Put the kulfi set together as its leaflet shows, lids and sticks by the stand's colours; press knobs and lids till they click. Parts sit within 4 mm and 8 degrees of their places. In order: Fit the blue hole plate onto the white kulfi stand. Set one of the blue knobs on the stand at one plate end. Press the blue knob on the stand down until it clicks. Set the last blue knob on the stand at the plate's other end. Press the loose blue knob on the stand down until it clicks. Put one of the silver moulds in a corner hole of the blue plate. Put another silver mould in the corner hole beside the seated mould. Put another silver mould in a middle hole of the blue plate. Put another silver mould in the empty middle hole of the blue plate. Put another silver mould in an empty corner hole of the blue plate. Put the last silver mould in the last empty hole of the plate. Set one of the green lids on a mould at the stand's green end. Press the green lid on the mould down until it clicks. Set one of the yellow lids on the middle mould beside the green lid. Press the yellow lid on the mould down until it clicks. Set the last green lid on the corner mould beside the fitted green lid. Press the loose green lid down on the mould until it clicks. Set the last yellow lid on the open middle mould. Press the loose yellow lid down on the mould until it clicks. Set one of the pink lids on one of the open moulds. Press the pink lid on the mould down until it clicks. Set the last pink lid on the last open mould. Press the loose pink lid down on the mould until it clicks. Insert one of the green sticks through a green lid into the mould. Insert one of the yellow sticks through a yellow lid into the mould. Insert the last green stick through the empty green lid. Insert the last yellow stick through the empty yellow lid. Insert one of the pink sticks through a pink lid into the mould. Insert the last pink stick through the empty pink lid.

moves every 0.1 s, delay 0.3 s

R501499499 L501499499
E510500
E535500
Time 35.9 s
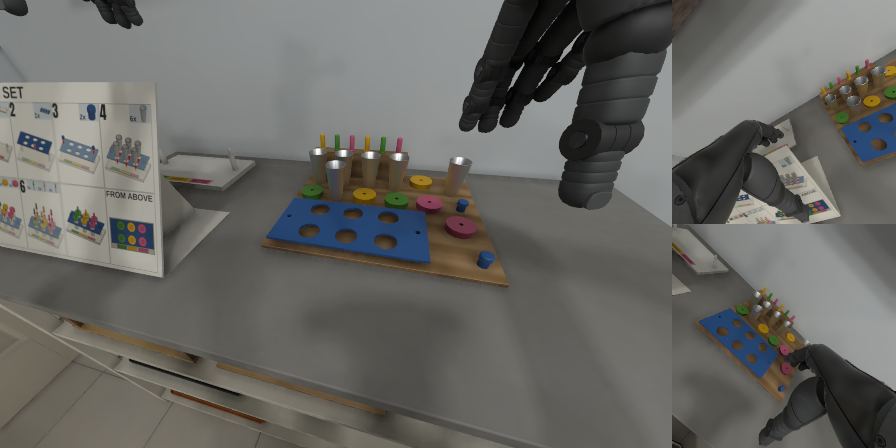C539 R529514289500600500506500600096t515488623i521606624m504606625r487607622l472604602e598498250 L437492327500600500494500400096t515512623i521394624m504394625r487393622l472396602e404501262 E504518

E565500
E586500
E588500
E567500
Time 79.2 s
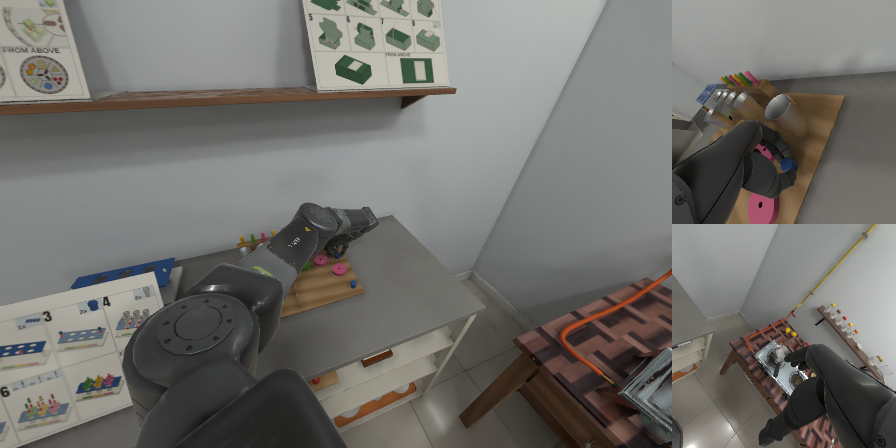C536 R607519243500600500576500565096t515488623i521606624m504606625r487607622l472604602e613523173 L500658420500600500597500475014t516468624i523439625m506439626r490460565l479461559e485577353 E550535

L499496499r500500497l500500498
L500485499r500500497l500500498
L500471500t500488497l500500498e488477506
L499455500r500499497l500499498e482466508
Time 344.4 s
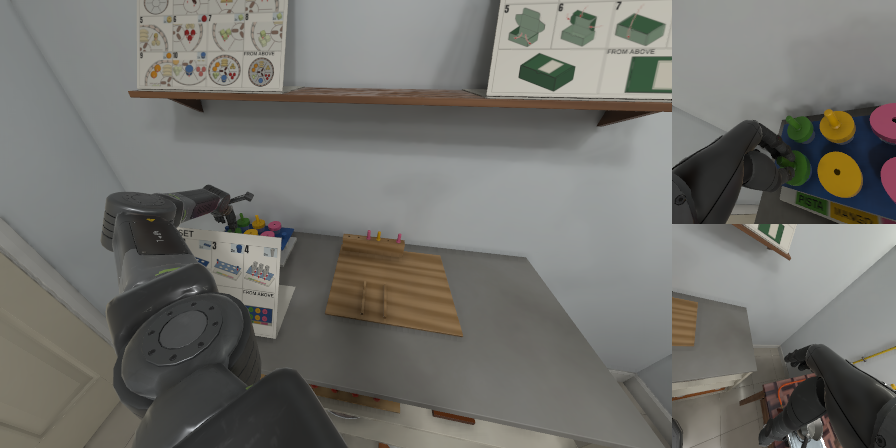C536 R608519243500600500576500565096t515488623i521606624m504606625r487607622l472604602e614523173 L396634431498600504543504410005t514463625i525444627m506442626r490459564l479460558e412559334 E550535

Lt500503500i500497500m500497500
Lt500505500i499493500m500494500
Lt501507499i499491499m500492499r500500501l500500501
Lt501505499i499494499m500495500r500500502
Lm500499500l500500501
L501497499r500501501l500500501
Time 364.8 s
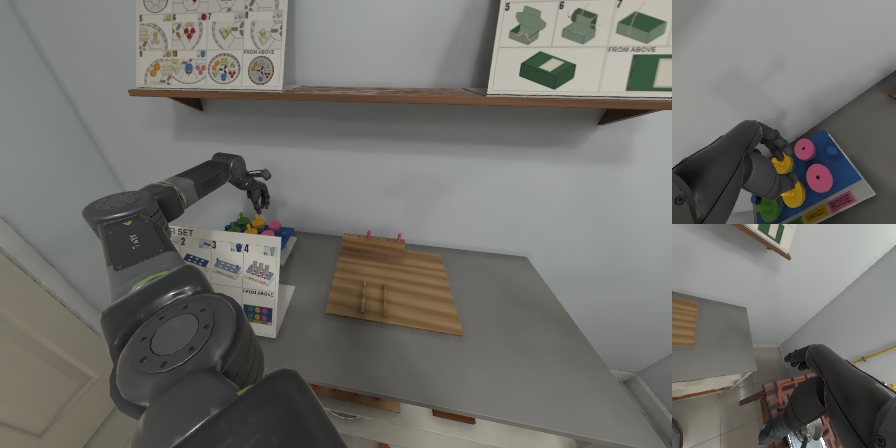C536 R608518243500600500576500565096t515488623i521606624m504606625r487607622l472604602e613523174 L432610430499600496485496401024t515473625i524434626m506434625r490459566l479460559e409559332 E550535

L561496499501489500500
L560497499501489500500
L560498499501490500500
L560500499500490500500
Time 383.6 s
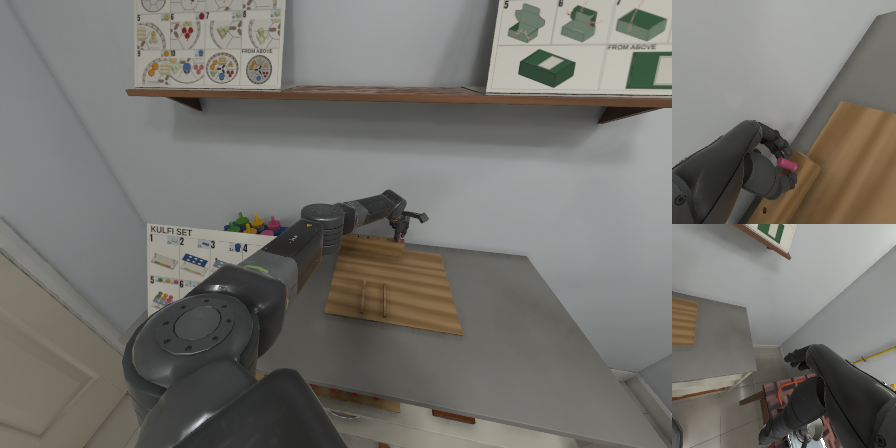C536 R607518243499600500576500565096t515488623i521606624m504606625r487607622l472604602e612522174 L561640425500600500443500418023t515473625i524434626m506434626r491459566l479461559e491576352 E550535

Lt500494500i500507500m500506500
Lt500494500i500506500m500505500
Lt501500499i499500499m500502500
Lt501496498i499503498
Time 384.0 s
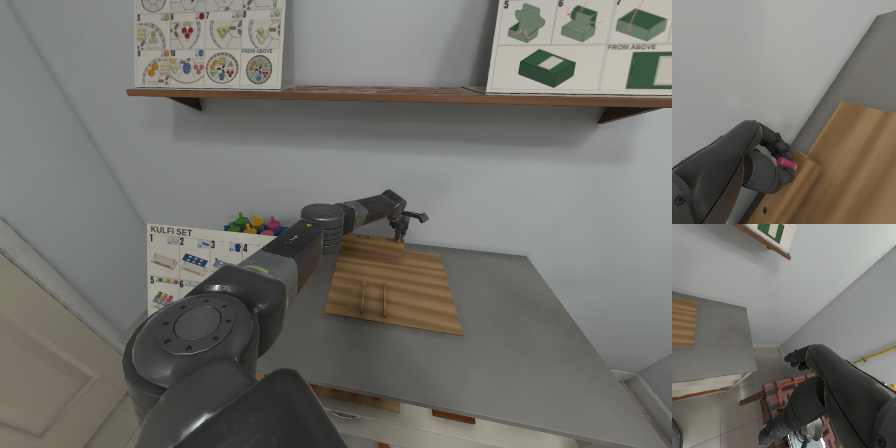C536 R607518243499600500576500565096t515488623i521606624m504606625r487607622l472604602e612522174 L561640425500600500443500418008t514464625i524442626m506441625r491459566l479461559e491576352 E550535

Lr499500499l500500499
Lm500500499r499500498l500500498
hold
hold
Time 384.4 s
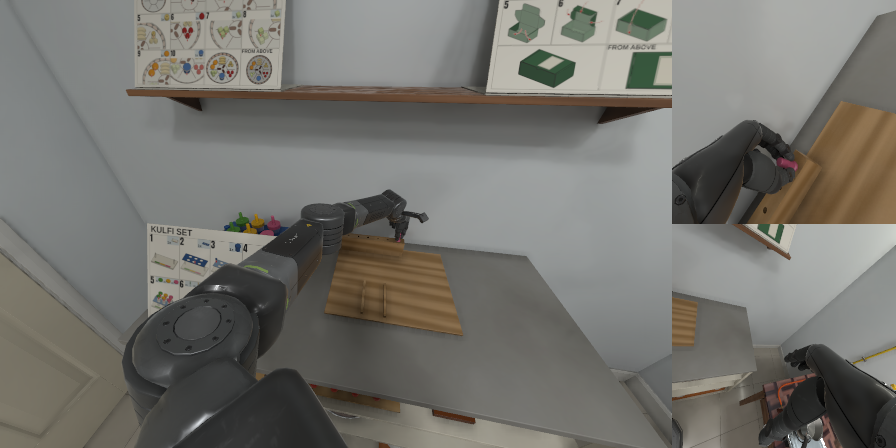C536 R607518243499600500576500565096t515488623i521606624m504606625r487607622l472604602e612522174 L561640425500600500443500418006t515464625i524444626m506443626r491459566l479461559e491576352 E550535

L500485499
L500470499
L500453499500501499500e488477507
L497446499e487474507
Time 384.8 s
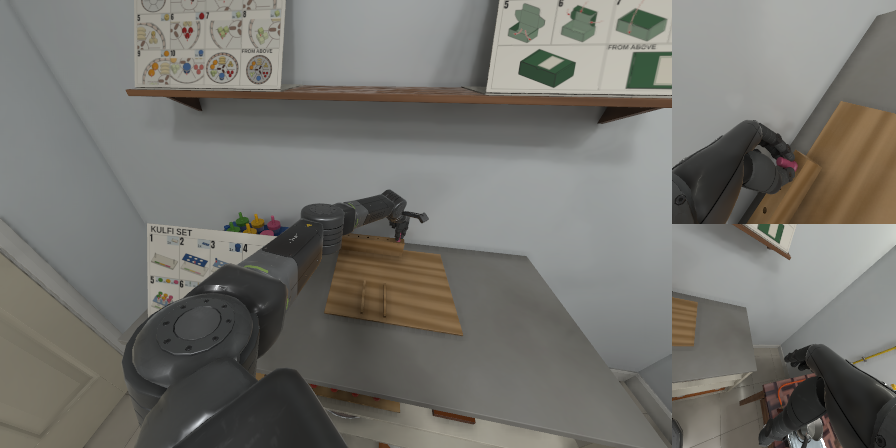C536 R607518243499600500576500565096t515488623i521606624m504606625r487607622l472604602e612522174 L561640425500600500443500418006t514464625i524444626m506443625r490459564l479460558e491576352 E550535

L491442499500499500500e483471507
L483444499
L470451499499497500500
L460458500499496500500
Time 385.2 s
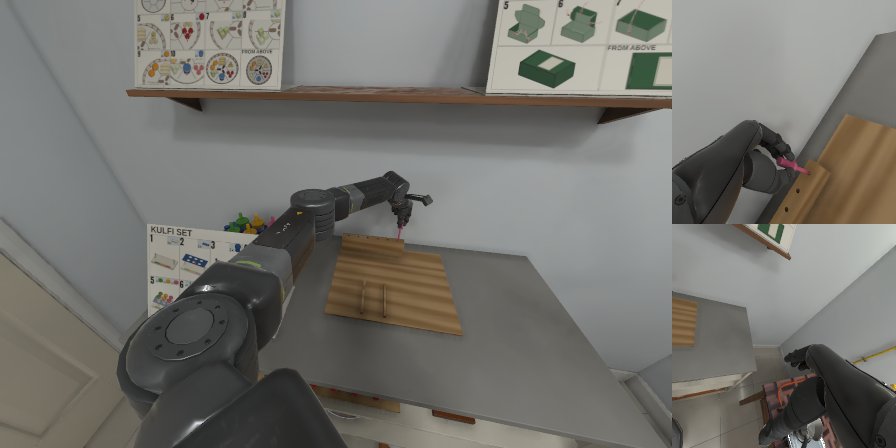C536 R607518243499600500576500565096t515488623i521606624m504606625r487607622l472604602e612522173 L560622425500600500443501418006t514464625i524444626m506442625r490459564l479460558e487568354 E550535

L452463501500496500500
L449466501500496500500
L446472500499496500500
L444479500499497500500
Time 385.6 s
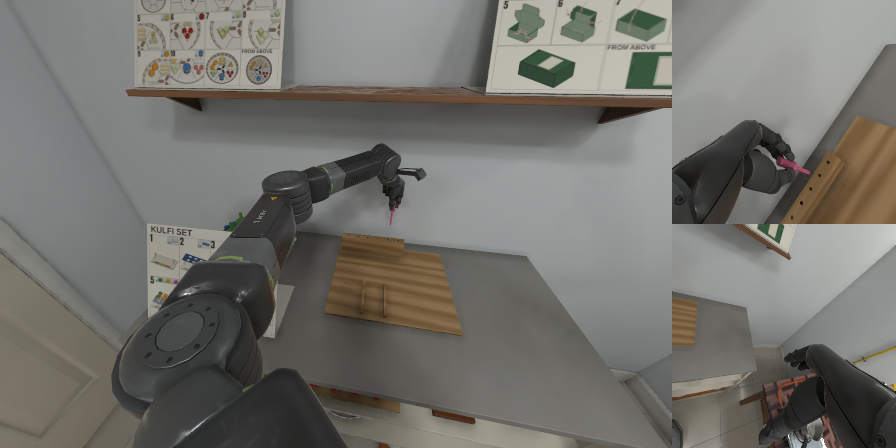C536 R607518243499600500576500565096t515488623i521606624m504606625r487607622l472604602e612522174 L548603425500600500447500415006t514464625i524444626m506442625r490459564l479460558e474559357 E550535

L443485500500496500500
L441487501500495500500
L440491500500495501500
L441493500499495501500
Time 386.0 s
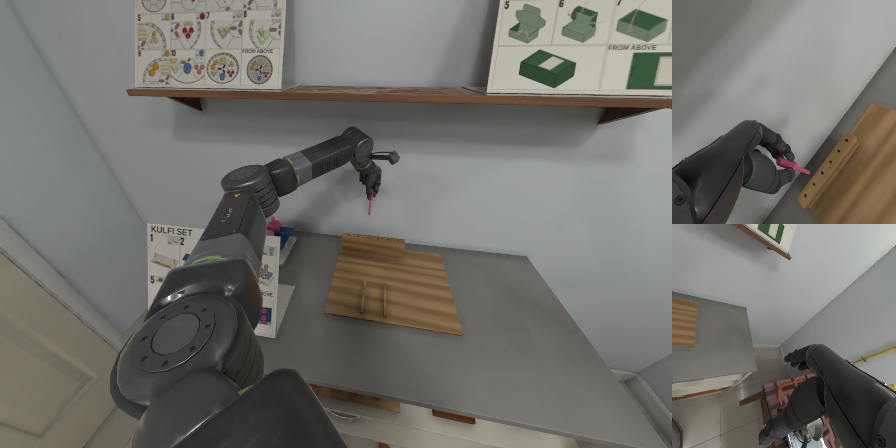C536 R607518243499600500576500565096t515488623i521606624m504606625r487607622l472604602e613522174 L526593426501600500451500413006t514464625i524444626m506442625r490459564l479460558e455556356 E550535

L441496500499495500500
L441497500500496500500
L441498500500496500500
L441498500500495500500
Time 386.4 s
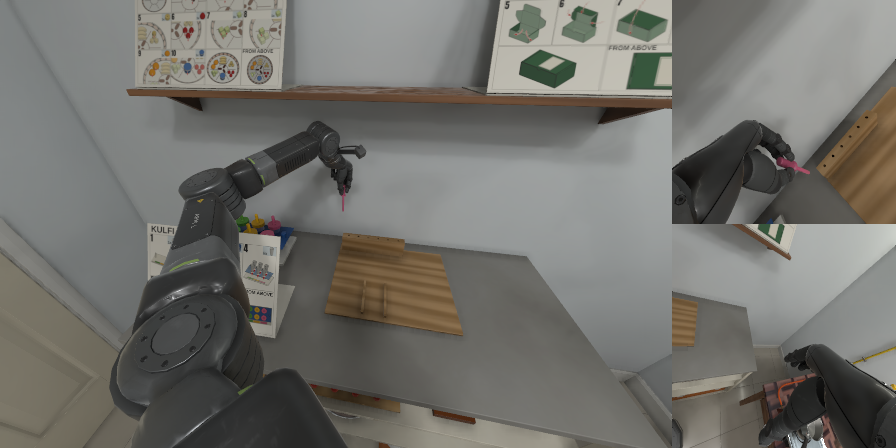C536 R607518243499600500576500565096t515488623i521606624m504606625r487607622l472604602e613522174 L499589426500600500459500409006t514464625i524444626m506442625r490459564l479460558e434556350 E550535

L441499500500495500500
L440499501500495501500
L441498501500496500500
L442498501500496500500
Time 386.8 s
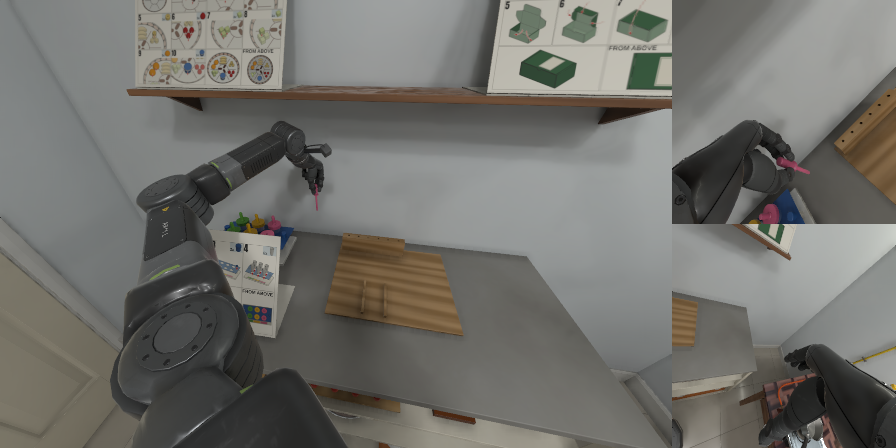C536 R607518243500600500576500565096t515488623i521606624m504606625r487607622l472604602e613522174 L478589426501600500464500407006t514464625i524444626m506442625r490459564l479460558e424557344 E550535

Re500500499 L441498501500496500500e482504484
L442499500499496501500
L447500500500496500500
L453502500500496501500
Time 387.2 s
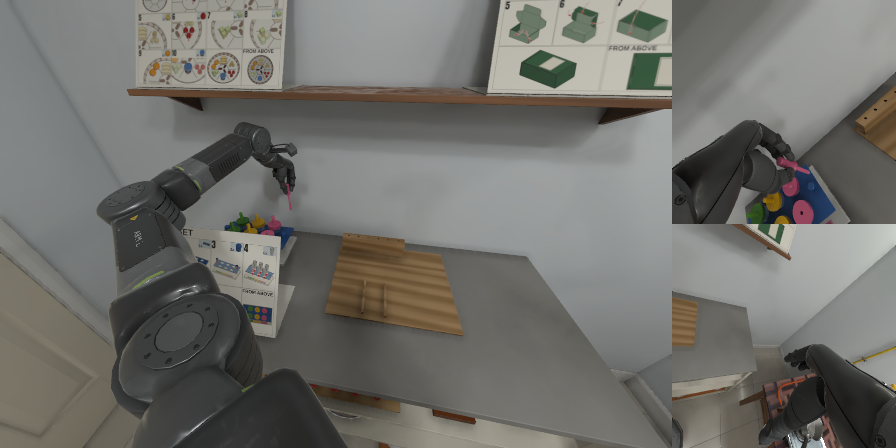C536 R607518243500600500576500565096t515488623i521606624m504606625r487607622l472604602e613522174 L454589427501600500469500405006t514464625i524444626m506442625r490459564l479460558e414557336 E550535

L467506501
L479510500
L492510500
L498508500i499502499
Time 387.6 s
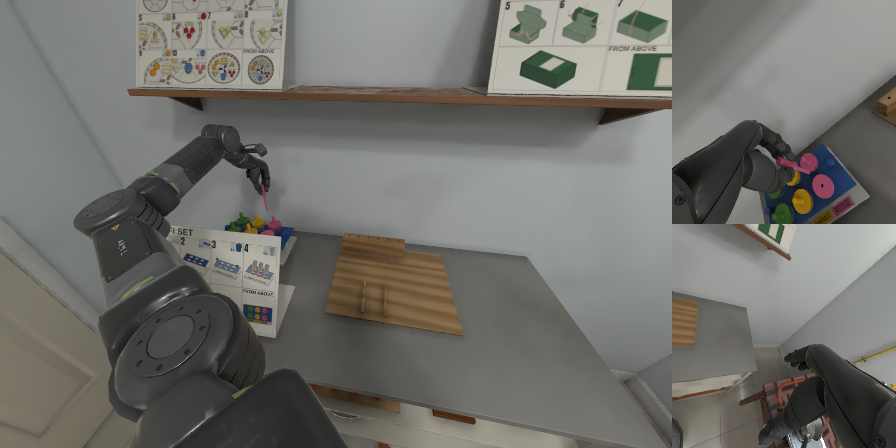C536 R608518243500600500576500565096t515488623i521606624m504606625r487607622l472604602e613522174 L433590427500600500475500403006t514464625i524444626m506442625r490459564l479460558e409558331 E550535

L501505500
L501504499
L501502499
hold
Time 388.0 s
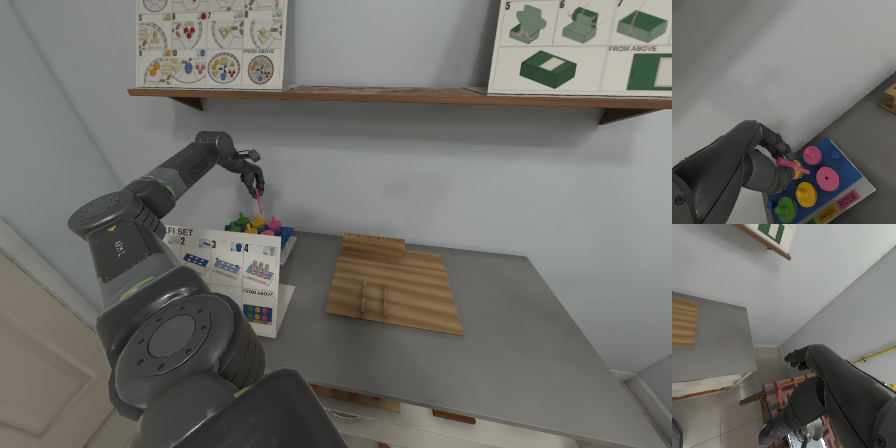C536 R608518243500600500576500565096t515488623i521606624m504606625r487607622l472604602e613522173 L429594427500600500475500403006t514464625i524444625m506442625r490459564l479460558e407558329 E550535

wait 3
L502499500
L503499500
L504499500
hold
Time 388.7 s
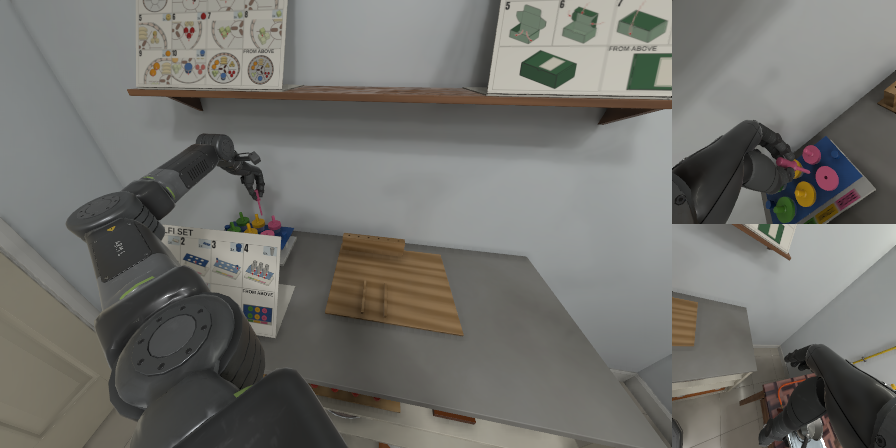C536 R608518243500600500576500565096t515488623i521606624m504606625r487607622l472604602e613522173 L429595427500600500475500403006t514464625i524443625m506442625r490459564l479460558e407558329 E550535

hold
L501499499
hold
L501504498
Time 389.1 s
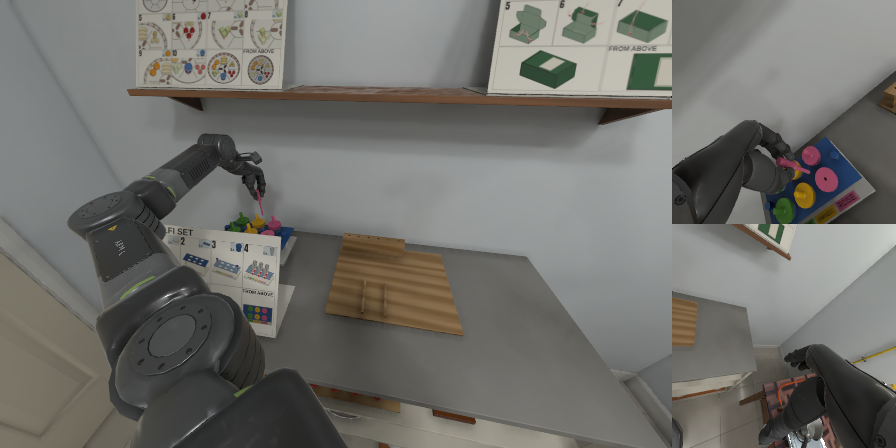C536 R608518243500600500576500565096t515488623i521606624m504606625r487607622l472604602e613522173 L429596427500600500475500403006t514464625i524443625m506442625r490459564l479460558e407558329 E550535

L502515497501500500500
L502526496
L503533495502500501500
L503533496
L503528497
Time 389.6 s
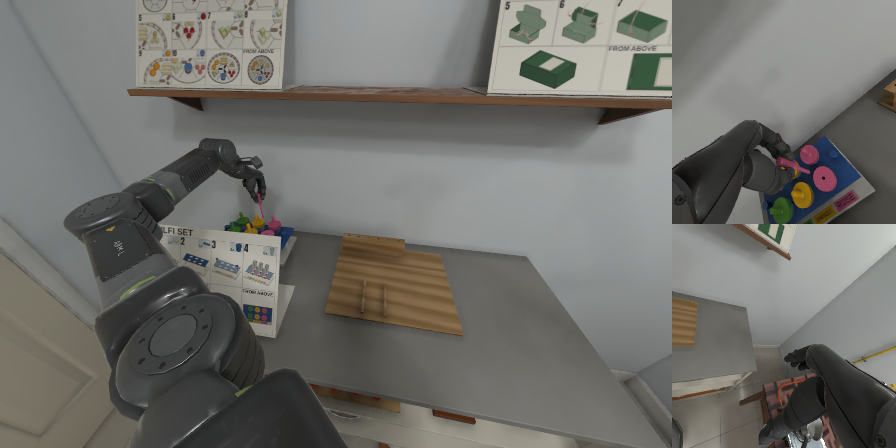C536 R608518243500600500576500565096t515488623i521606624m504606625r487607622l472604602e613522174 L430600427500600500475500403006t514464625i524443625m506442625r490459564l479460558e406558328 E550535

L502520499
L502512499
L501506499
hold
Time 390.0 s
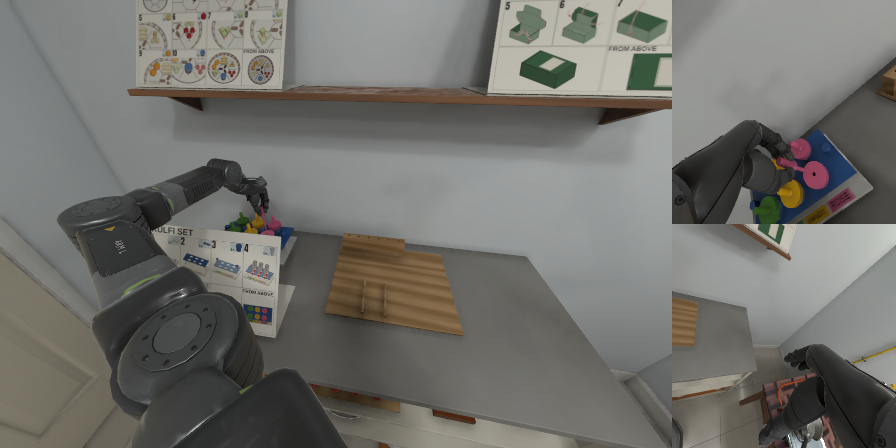C536 R608518243500600500576500565096t515488623i521606624m504606625r487607622l472604602e613522174 L430613426499600502475502403006t514464625i524443625m506442625r490459564l479460558e405558326 E550535

L501500499
hold
hold
L501498500
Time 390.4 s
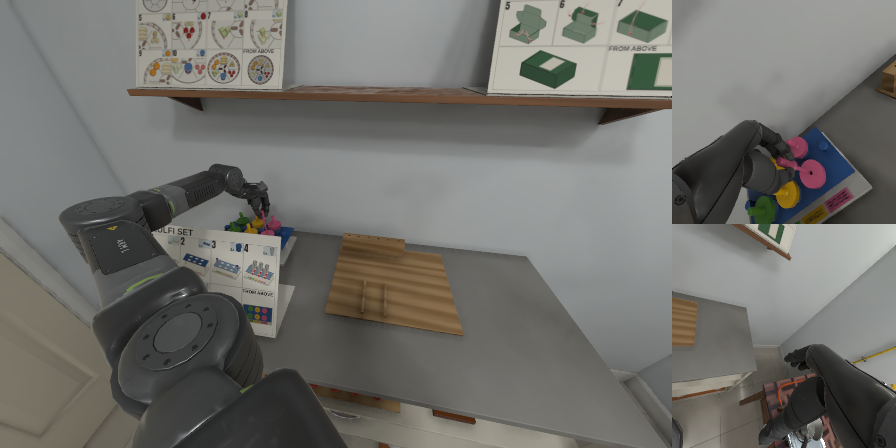C536 R608518243500600500576500565096t515488623i521606624m504606625r487607622l472604602e613522173 L430615426499600502475502403006t514464625i524443625m506442625r490459564l479460558e405558326 E550535

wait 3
L501502500
L501506500
L500508500
L500508500
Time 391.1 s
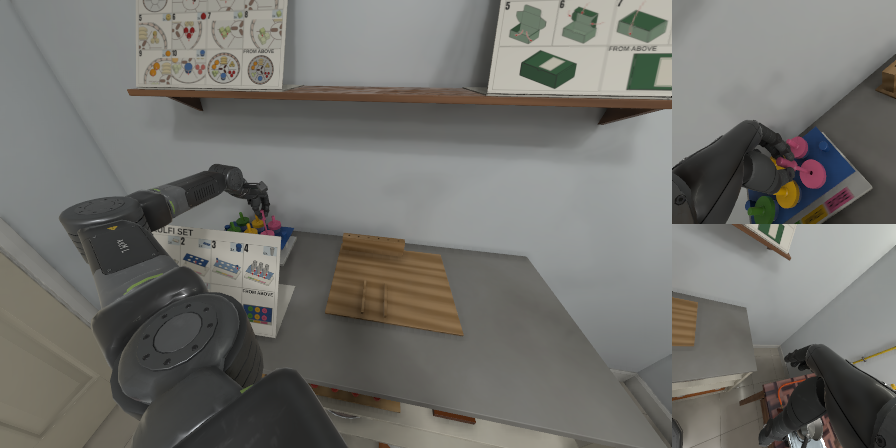C536 R608518243500600500576500565096t515488623i521606624m504606625r487607622l472604602e613522174 L430616426499600502475502403006t514464625i524443625m506442625r490459564l479460558e405558327 E550535

hold
L501501499
L501499499
hold
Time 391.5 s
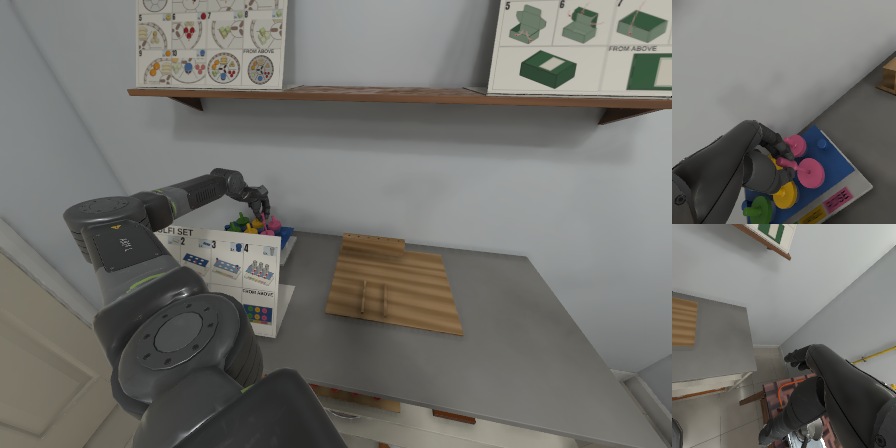C536 R608518243500600500576500565096t515488623i521606624m504606625r487607622l472604602e613522173 L430619426499600502475502403006t514464625i524443625m506442625r490459564l479460558e406558327 E550535

hold
L501511499
L501522499e503504503
L501527500
L501525500
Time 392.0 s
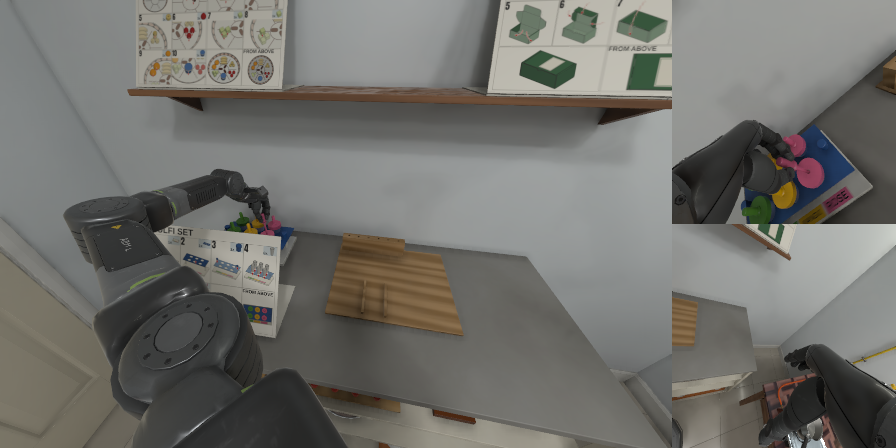C536 R608518243500600500576500565096t515488623i521606624m504606625r487607622l472604602e613522174 L430619426499600502475502403006t514464625i524443625m506442625r490459564l479460558e406558327 E550535

L501520500
L501515499
L501507499
hold
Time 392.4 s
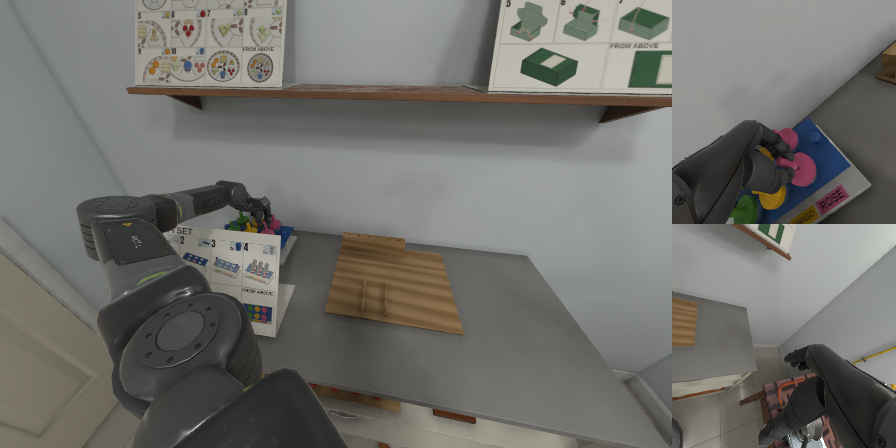C536 R607517243500600500576500565096t515488623i521606624m504606625r487607622l472604602e613522174 L430629426499600502475501403006t514464625i524443625m506442625r490459564l479460558e407559329 E550535

hold
Lt500497500i500502500
Lt500499500i500501500
Lt500501500i500499500m500499500
Lt500502500m500498500
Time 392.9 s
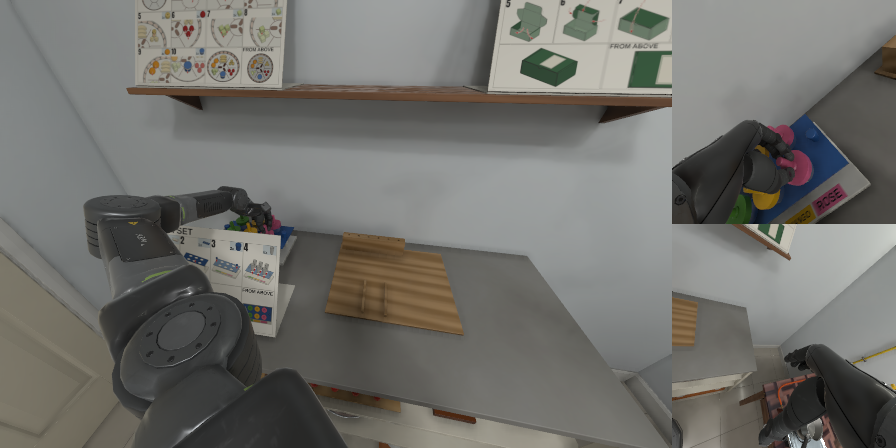C536 R608517243500600500576500565096t515488623i521606624m504606625r487607622l472604602e613522174 L430632426499600502475502403006t514464625i524443626m506442625r490459564l479460558e408559330 E550535

Lt500502500i500498500m500498500
Lt500503500i500497500m500497500
Lt500505500i500494500m500494500
Lt501505500i500494500r500500501l500500501
Lr500500502
Ll500500501
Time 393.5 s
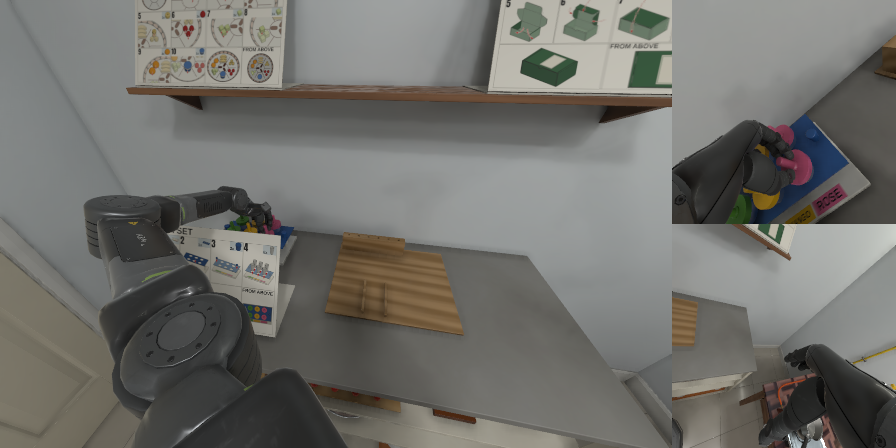C536 R607517243500600500576500565096t515488623i521606624m504606625r487607622l472604602e613522174 L430633426499600502475502403012t514467625i524440626m506439625r490459564l479460558e408559330 E550535

Ll500500501
hold
L501497499
L501486499
L501472500
L501456499
